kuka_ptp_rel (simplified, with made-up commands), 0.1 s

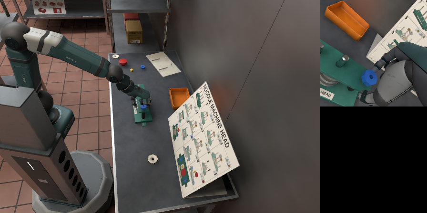R joints 80 0 121 22 0, 156 -467 109, 0 0 -100, 17 -99 0, 26, tips 15 19 124, 16 77 126, 6 43 74. Torso joints 505. Base. Camera -544 -612 883, 68 5 -73, 15 -99 7

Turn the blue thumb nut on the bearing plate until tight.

PTP_REL {A1 0.42, A2 -0.40, A3 0.40, A4 -0.01, A5 0.19}
GRIP(25.0)
